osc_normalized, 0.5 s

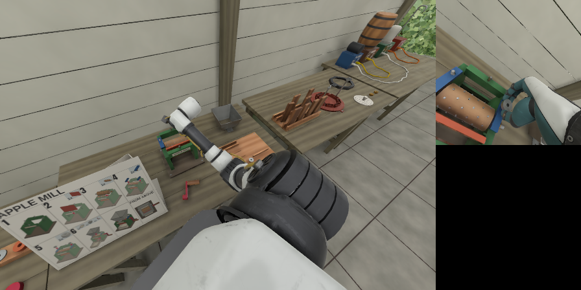R 533 -387 928, 0 -2 -100, 94 -35 1, 20, tips 13 30 124, 24 64 125, 7 66 125, -10 43 56, -22 41 51. Base. Head -50 51. Camera 45 -63 1495, 39 -48 -79, -77 -64 1

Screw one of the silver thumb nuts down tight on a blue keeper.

[0.218, -0.025, 0.008, 0.008, -0.071, -0.074, 0.50, -0.036, -0.126, 0.037, 0.008, 0.067, 0.018, 0.002, 0.077, 0.028, 0.000, 0.000, 0.000, 0.000, 0.000, 0.000, 0.000, 0.000, 0.000, 0.000, 0.000]
